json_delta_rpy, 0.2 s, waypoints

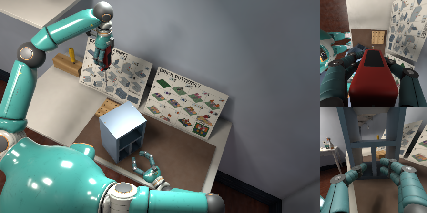R 324 -175 106, 45 89 -1, 89 -45 1, 30, tips 0 -24 145, 12 23 146, -12 23 146. L 504 104 482, -1 1 -100, 100 -2 -1, 35, tips 0 25 144, 12 -27 146, -12 -27 146. Base. Camera -184 -345 1284, 58 13 -80, 40 -91 13

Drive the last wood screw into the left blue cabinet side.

{"right": {"position": {"x": -0.1, "y": -0.2, "z": 1.0}, "rotation": {"roll": 0.2, "pitch": -0.3, "yaw": -0.1}, "thumb": {"thumb_x": 0.0, "thumb_y": -0.2, "thumb_z": -0.6}, "index": {"index_x": 0.0, "index_y": 0.6, "index_z": -0.2}, "middle": {"middle_x": 0.0, "middle_y": 0.6, "middle_z": -0.2}}, "left": {"position": {"x": -45.8, "y": -20.1, "z": 20.0}, "rotation": {"roll": 0.4, "pitch": -0.2, "yaw": 0.0}, "grip": 0.17, "thumb": {"thumb_x": 0.0, "thumb_y": -34.2, "thumb_z": -16.1}, "index": {"index_x": 0.0, "index_y": 30.6, "index_z": -11.6}, "middle": {"middle_x": 0.0, "middle_y": 29.0, "middle_z": -10.8}}, "base": {"forward": 0.0, "left": -0.6, "turn_left": 0.0}}
